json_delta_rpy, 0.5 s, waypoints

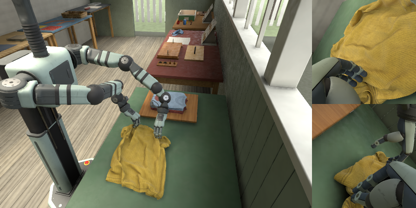R 438 114 840, 1 -1 -100, 98 -20 1, 0, tips 13 34 105, 18 43 106, 5 42 106, -11 38 103. L 590 74 841, 6 -1 -100, 13 99 0, 60, tips 13 -3 105, 18 -76 105, 4 -76 105, -11 -76 102. Base. Camera 765 -716 1610, -19 80 -58, 98 22 -2

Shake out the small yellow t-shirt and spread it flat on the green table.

{"right": {"position": {"x": -0.2, "y": -0.1, "z": -2.1}, "rotation": {"roll": 0.2, "pitch": 0.1, "yaw": 0.2}, "thumb": {"thumb_x": 5.5, "thumb_y": 38.1, "thumb_z": -23.7}, "index": {"index_x": -2.9, "index_y": -23.3, "index_z": -12.1}, "middle": {"middle_x": -0.9, "middle_y": -10.9, "middle_z": -6.3}, "ring": {"ring_x": 0.0, "ring_y": -0.2, "ring_z": -0.1}}, "left": {"position": {"x": -0.2, "y": -3.3, "z": -5.7}, "rotation": {"roll": -0.7, "pitch": 1.0, "yaw": 2.1}, "grip": 0.51, "thumb": {"thumb_x": 0.0, "thumb_y": -10.5, "thumb_z": 0.0}, "index": {"index_x": 0.0, "index_y": 8.8, "index_z": 0.0}, "middle": {"middle_x": 0.0, "middle_y": 8.7, "middle_z": 0.0}, "ring": {"ring_x": 0.0, "ring_y": 8.8, "ring_z": 0.0}}}
